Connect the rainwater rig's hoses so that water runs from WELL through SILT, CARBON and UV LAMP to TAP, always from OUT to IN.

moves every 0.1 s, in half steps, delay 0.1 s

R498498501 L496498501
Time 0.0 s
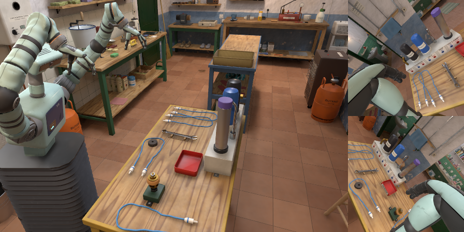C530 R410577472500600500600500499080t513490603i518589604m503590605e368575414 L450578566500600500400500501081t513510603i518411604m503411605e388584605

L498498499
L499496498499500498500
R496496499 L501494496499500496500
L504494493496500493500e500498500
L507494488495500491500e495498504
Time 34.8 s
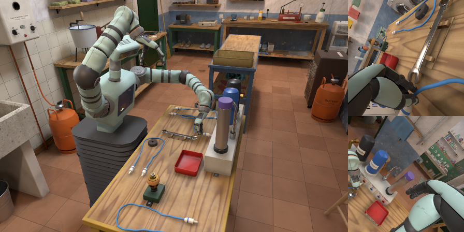C530 R477577500500600500595500470080t513490603i518589604m503590605e419575457 L536688528519597486559500581001t515471606i524457606m506458607e516640618

L513494501t500472489i492514494m498513492
L510496497
L509494493t500474490i493513495
L510494491m498512493
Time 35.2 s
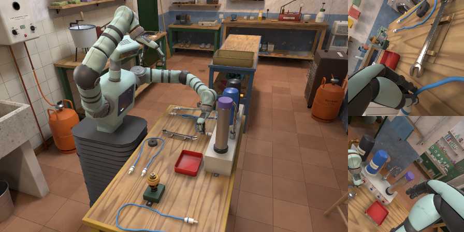C530 R477577500500600500595500470080t513490603i518589604m503590605e419575457 L539688527519597486559500581001t515471606i524457606m506458607e516640617

L509494489t500472488i492514494m497514492
L512494490
L515496494t501468485i492515493m497515490
L515498496t502464482i492519491m497516490
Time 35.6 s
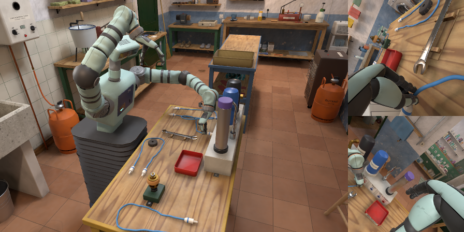C530 R477577500500600500595500470080t513490603i518589604m503590605e419575457 L541687525519597486559500581000t515471606i522456606m506460606e516640613

L518498497t503461478i491521489m496517488
L522498496t504459476i490524488m496519487
L527500494t505456472i489525487m496521485
L530500496
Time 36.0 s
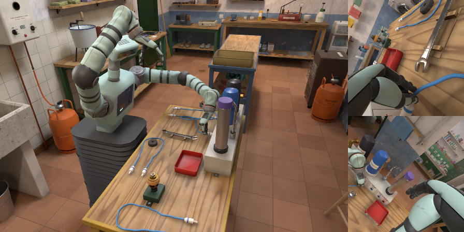C530 R476577500500600500595500470080t513490603i518589604m503590605e420575457 L543687524518597486559501580000t516469606i523455606m506459606e516640610

hold
L516500500m496522485
L504498505
L496498507
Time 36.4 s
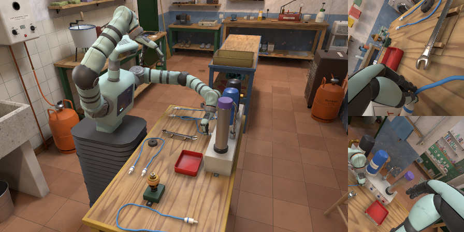C530 R477577500500600500595500470080t513490603i518589604m503590605e420575457 L543687524518597486559500581000t516469606i524455606m506459607e516640610

L491498507m496522484
L491498505m496522484
L499496502
L502496501
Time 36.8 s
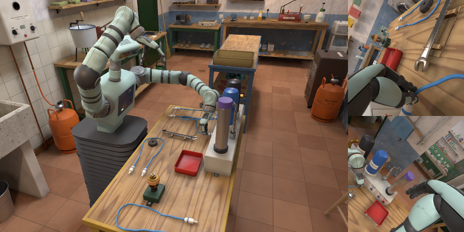C530 R478577500500600500595500470080t513490603i518589604m503590605e419575457 L543687525519597486559500581000t516469606i523456606m506459607e516640612

hold
hold
hold
hold
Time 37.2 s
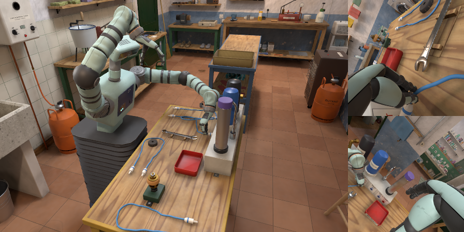C530 R477577500500600500595500470080t513490603i518589604m503590605e419575457 L543687525519597486559500581000t516469606i523456606m506459607e516640612

Lt502465481i491518492m497515489
Lt499487493i496503497m499499496
Lt497506498i497491499m500486499
Lt497510499i496489499m499484499
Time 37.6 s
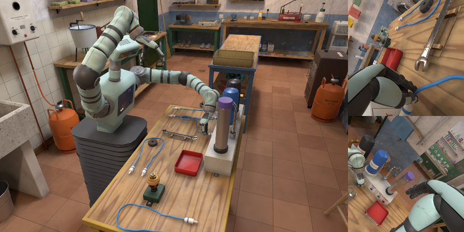C530 R477577500500600500595500470080t513490603i518589604m503590605e419575457 L543687525519597486559500581003t516469604i522453606m505455605e516640612

Lt496512499i497488498m500485499
Lt497509500i499493500m500493500
Lt499503500i500498500m500499500
Lt500499501
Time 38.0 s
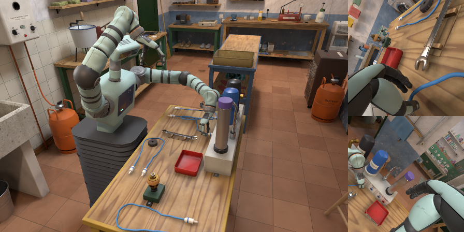C530 R477577500500600500595500470080t513490603i518589604m503590605e419575457 L543687525519597486559500581025t512480604i520442605m505442605e516640612

hold
L497494503
L493478504
L490458507500502500500
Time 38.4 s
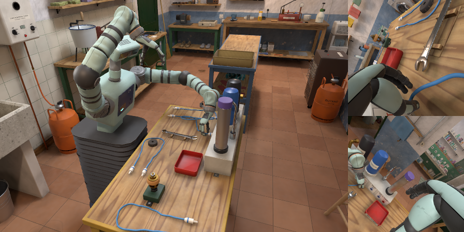C530 R477577500500600500595500470080t513490603i518589604m503590605e419575457 L542685525519597486559500581022t512478605i520443605m505443605e516639613

L485452513500514500500
L481456520500526500500
L482466526501534502500
L483478528502538501500
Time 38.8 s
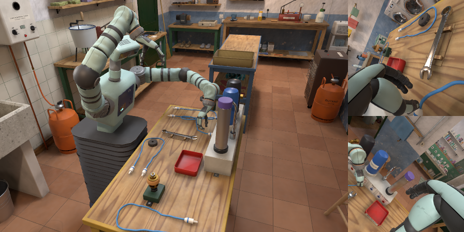C530 R477577500500600500595500470080t513490603i518589604m503590605e419575457 L539677528517597484569500572022t512478605i520443605m505443605e516635614

L483484528502538501500
L481488528502536501500
L480490531502536501500
L482490530502536501500
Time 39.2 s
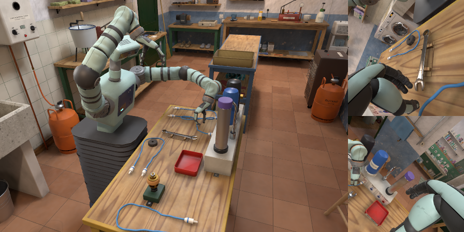C530 R477577500500600500595500470080t513490603i518589604m503590605e419575457 L536674534511597481587500550022t512478605i520443605m505443605e516632614

L482492530502536501500
L482494532502538501500
L482494532502538501500
L482496532502536499500
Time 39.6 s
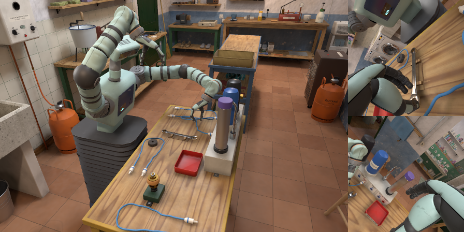C530 R477577500500600500595500470080t513490603i518589604m503590605e419575457 L531673541504598480598500520022t512478605i520443605m505443605e516628614

L482496532502536499500
L482494530502538501500
L482496530502538501500
L483496530502536499500
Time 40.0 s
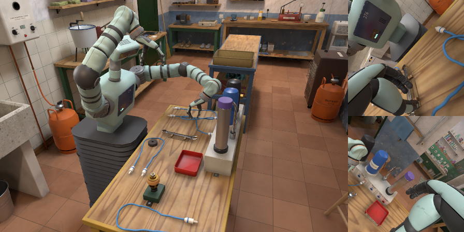C530 R477577500500600500595500470080t513490603i518589604m503590605e419575457 L527673547498598480600500492022t512478605i520443605m505443605e516625614

L484496532502536499500
L482498532502536499500
L482498532502536499500
L482496532502538499500
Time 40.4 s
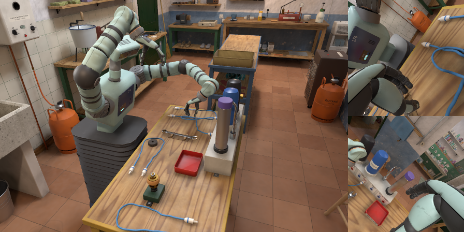C530 R477577500500600500595500470080t513490603i518589604m503590605e419575457 L524673554493598482594500465022t512478605i520443605m505443605e515621615

L482496530502538499500
L482498530502536499500
L482498530502536499500
L482498532501536498500
